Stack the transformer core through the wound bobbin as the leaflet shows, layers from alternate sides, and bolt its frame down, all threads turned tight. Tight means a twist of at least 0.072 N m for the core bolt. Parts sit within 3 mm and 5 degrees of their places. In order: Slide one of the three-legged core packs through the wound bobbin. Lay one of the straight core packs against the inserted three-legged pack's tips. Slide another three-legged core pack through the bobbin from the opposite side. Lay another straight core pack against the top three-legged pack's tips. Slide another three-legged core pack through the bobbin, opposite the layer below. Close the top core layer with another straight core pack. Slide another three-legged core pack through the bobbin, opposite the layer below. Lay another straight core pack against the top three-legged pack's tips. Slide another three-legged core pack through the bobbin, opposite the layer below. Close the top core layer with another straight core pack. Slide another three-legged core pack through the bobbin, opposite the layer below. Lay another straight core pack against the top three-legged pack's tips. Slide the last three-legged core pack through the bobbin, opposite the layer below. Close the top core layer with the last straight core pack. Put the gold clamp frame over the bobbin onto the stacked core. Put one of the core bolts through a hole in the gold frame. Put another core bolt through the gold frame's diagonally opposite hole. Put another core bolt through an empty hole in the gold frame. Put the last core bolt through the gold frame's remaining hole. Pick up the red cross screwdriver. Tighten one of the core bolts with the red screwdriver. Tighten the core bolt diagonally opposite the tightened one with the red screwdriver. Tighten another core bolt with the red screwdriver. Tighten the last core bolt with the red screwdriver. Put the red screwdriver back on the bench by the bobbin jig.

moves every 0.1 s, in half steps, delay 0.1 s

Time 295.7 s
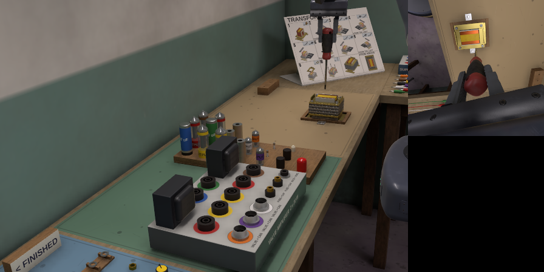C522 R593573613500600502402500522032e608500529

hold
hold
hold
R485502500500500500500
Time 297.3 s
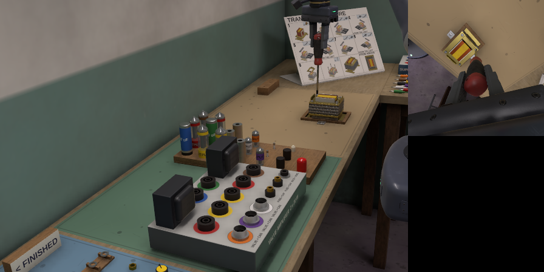C522 R587577614502600500460500592032e604505532

R500502500500620500500
R499502498500618500500
R502502499501620502500
R502502499499620502500
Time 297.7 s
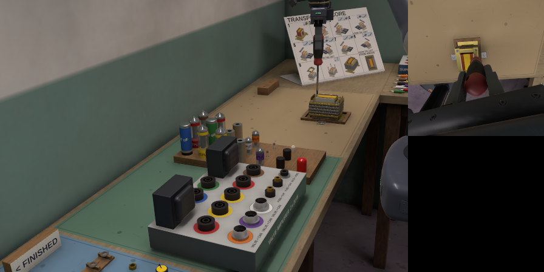C522 R586577614502600499546500589032e604506533

R502502499499620502500
R502502499500620500500
R502502499500620500500
R502502499499620502500
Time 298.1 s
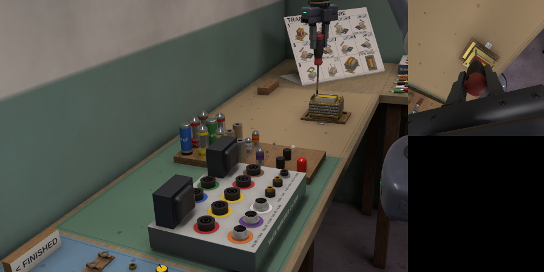C522 R587577615500600498598500519032e605506534

R501502498501620502500
R501502498500620500500
R501502498498618501500
R503502497499620502500
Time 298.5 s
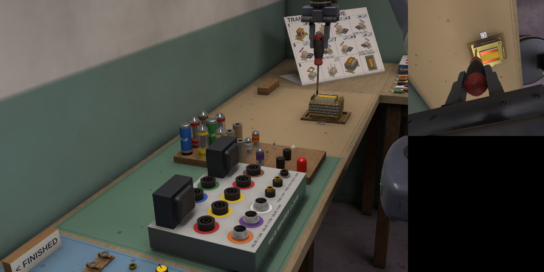C522 R587577614499600499576500435032e605506533

R503502497501618502500
R501502498500618500500
R499502498498620501500
R501502496500620500500
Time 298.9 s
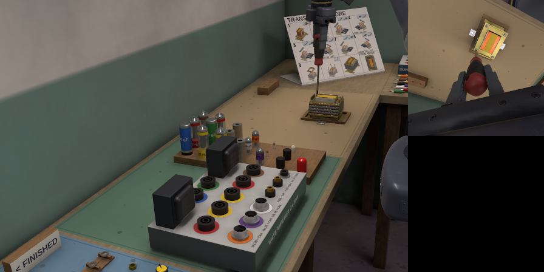C522 R587578614498600500510500400032e606505532

R501502496500620500500
R499502498499620502500
R499502498498612501500
R499502498500568500500
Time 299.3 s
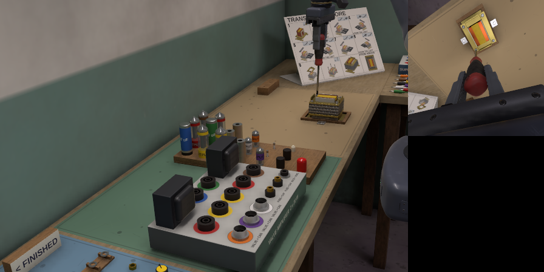C522 R587578614499600501421500439032e605504532

R501502498500524500500
R501502498
R501502498500500500500
R501500498500492500500
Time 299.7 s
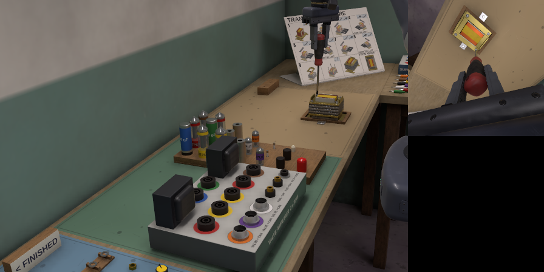C522 R587578614500600502410500456032e605504531

R501494498500452500500
R502488499500410500500
R502488499500392500500
R502494499502388499500
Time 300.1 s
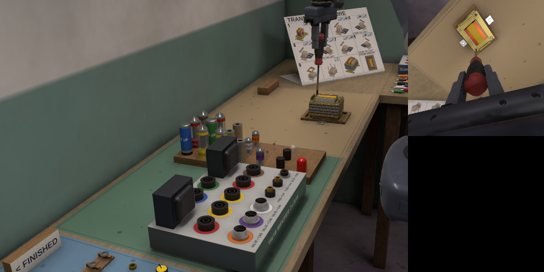C522 R587576614499600501438500422032e606504532

R502498499502388499500
R502498499500388500500
R500498500500390500500
R500498500502388499500
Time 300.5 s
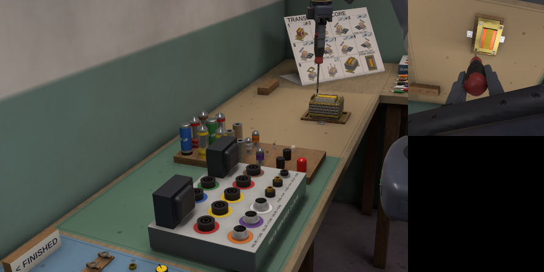C522 R587576614498600499517500401032e606505533

R499498498502388499500
R499498498500388500500
R499498498500388500500
R499498498502388499500
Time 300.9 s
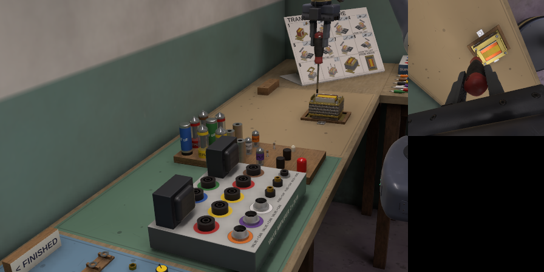C522 R587576615499600499579500438032e605506533

R499498498502388499500
R499500498502388499500
R498506499500388500500
R498510499500404500500
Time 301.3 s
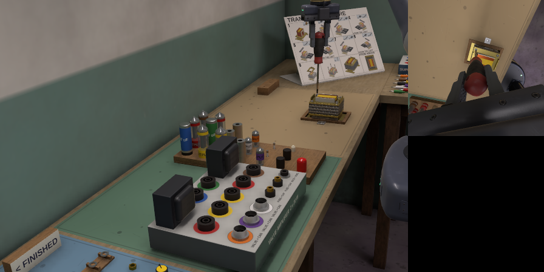C522 R587577615500600499596500528032e605506533

R499508498500482500500
R501502498500564500500
R501502498500604500500
R501502498500614500500
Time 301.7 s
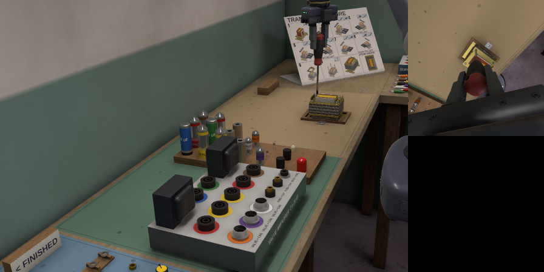C522 R587578615501600498594500534032e605506534

R501502498501614502500
R503502497499616502500
R502502499499616502500
R501502498498616501500
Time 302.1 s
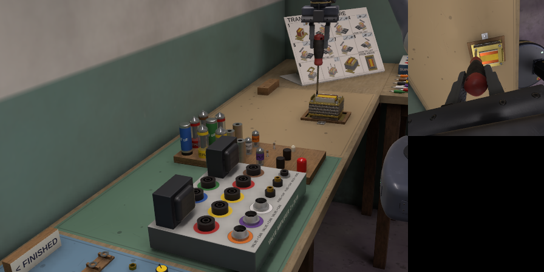C522 R587578614499600499583500444032e605506533

R501502498500614500500
R501502496500614500500
R501502498498614501500
R501502498499614502500
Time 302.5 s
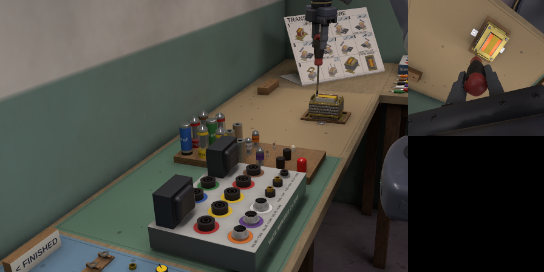C522 R587578614499600500524500403032e606505532

R501502496501614502500
R499502496500616500500
R499502498498614501500
R499502498498606501500
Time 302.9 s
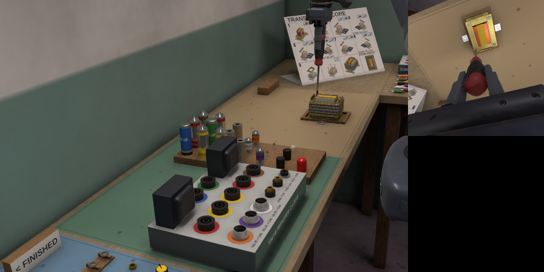C522 R587578614499600501435500424032e605504532

R499502498500568500500
R499502496500524500500
R501502498
hold
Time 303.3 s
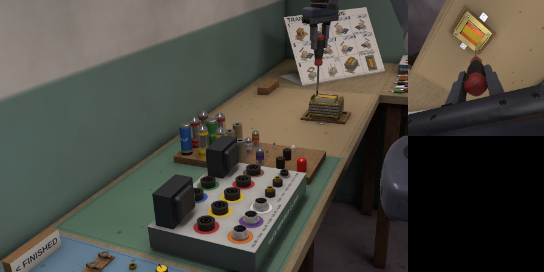C522 R587578614500600502410501456032e605504531

R501500498500494500500
R501494498500452500500
R501488498500406500500
R502488499500384500500
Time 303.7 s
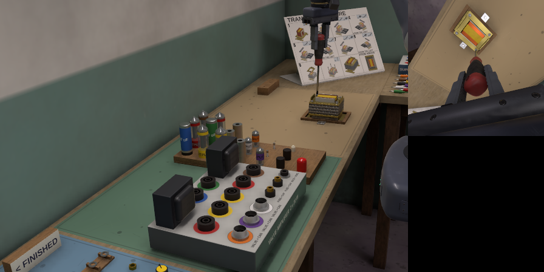C522 R587577614499600501424500435032e606504531

R502494499502382499500
R502498499502380499500
R500498500500380500500
R500498500500380500500
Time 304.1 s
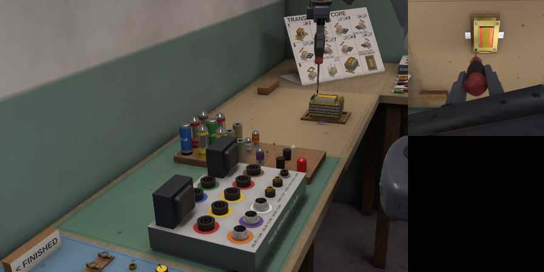C522 R587576614499600501491500400032e606504532

R500498500502380499500
R499498498502380499500
R499498498500382500500
R499498498500380500500
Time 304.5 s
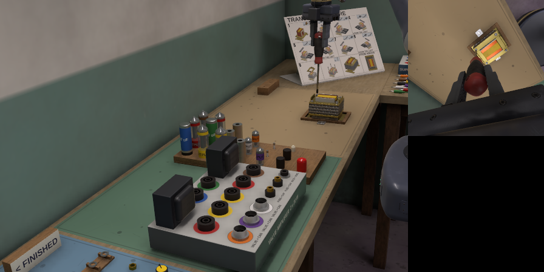C522 R587576614499600499573500431032e605505533

R499498498502380499500
R499498498502380499500
R499498498500380500500
R498498499500380500500
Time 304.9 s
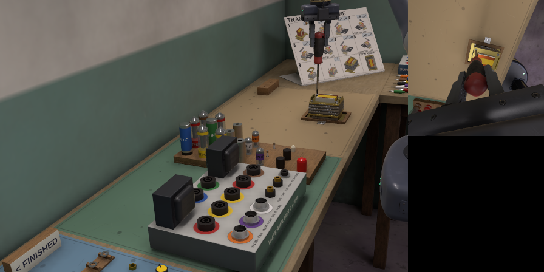C522 R587576614500600498597500525032e605506533

R498498499502380499500
R499498496502380499500
R501498496502380499500
R501498496502380499500
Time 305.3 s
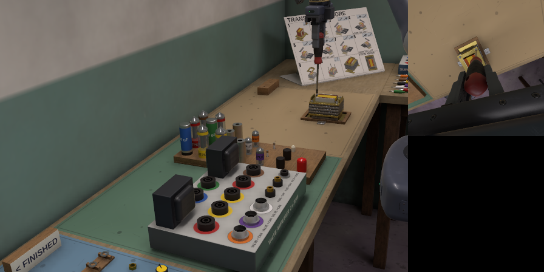C522 R586576614501600499541500591032e605505533

R501500496502380499500
R499504496502380499500
R499508498502396499500
R501506498500480500500
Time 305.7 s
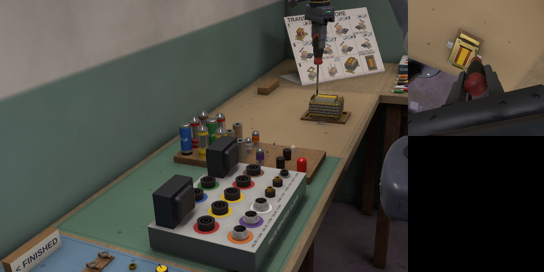C522 R586577614501600501455500590032e605504532

R500504500498570501500
R500502500498612501500
R500502500500620500500
R502502499500620500500
